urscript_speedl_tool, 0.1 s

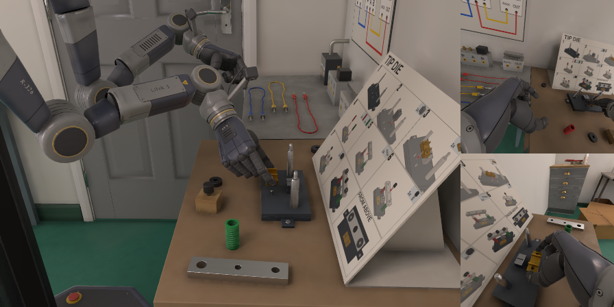R 68 409 714, 62 79 -3, -3 -1 -100, 31, tips 15 15 124, 15 76 125, 7 45 63, -10 43 56, -22 42 51. L -5 314 1013, 15 67 -73, -98 0 -20, 31, tips 15 -15 124, 15 -78 125, 6 -44 74, -10 -40 66, -21 -39 60. Base. Camera 468, -1 45 89, 100 3 0

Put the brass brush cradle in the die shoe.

speedl(in_tool([-0.008, 0.003, 0.015, 0.00, 0.00, 0.00]), a=5) # right
rq_move(214) # right
set_thumb([0.000, 0.000, 0.000]) # right
set_index([0.000, 0.000, 0.000]) # right
set_middle([0.000, 0.000, 0.000]) # right
set_ring([0.000, 0.000, 0.000]) # right
set_little([0.000, 0.000, 0.000]) # right
speedl(in_tool([0.000, 0.000, 0.000, 0.00, 0.00, 0.00]), a=5) # left
rq_move(172) # left
set_thumb([0.000, 0.000, 0.000]) # left
set_index([0.000, 0.000, 0.000]) # left
set_middle([0.000, 0.000, 0.000]) # left
set_ring([0.000, 0.000, 0.000]) # left
set_little([0.000, 0.000, 0.000]) # left
set_base([0.000, 0.000, 0.00])
